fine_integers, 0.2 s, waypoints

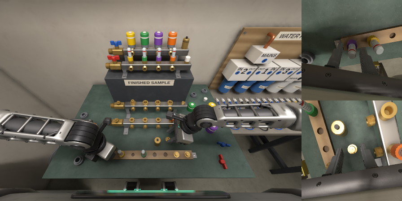R 294 -91 855, 2 40 -91, 100 -7 0, 38. L 222 183 855, 1 0 -100, -42 -91 -1, 37. Base. Head 0 50. Camera 117 0 1331, 64 0 -77, 0 -100 0
29418,-9067,85463,-20609,-19294,-4335,3828,22192,18255,85487,-30628,6791,-73,3736,0,0,0,-1,8740

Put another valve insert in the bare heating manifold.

29374,-8963,85339,-30200,-8271,-585,3528,22171,18230,85464,-30720,6746,21,3736,-42,1,-1,-6,8715
